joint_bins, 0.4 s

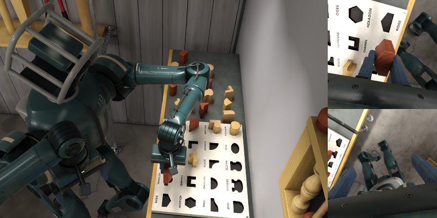R joints 149 54 -102 114 -43 108 -95, 290 -218 367, 0 0 -100, -35 -94 0, 110. L joints 95 27 -86 111 97 -94 19, 384 58 146, 0 0 -100, -91 -42 0, 29. Torso joints 347. Base. Camera 671 -472 1124, -34 58 -74, 86 51 1

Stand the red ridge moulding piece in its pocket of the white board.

128 127 128 128 128 128 129 255 128 129 128 129 128 128 128 37 128 142 98 128
